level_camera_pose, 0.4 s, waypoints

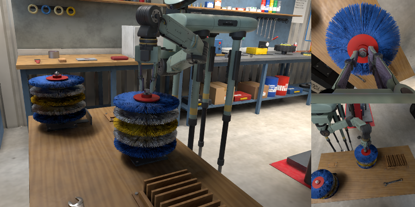R -23 217 878, 0 100 1, 98 0 -20, 27. Base. Camera 502, 1 31 95, 100 -4 0
R494554470500600501598500480027 B500500500

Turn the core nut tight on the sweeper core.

R494554470500600500578500563027
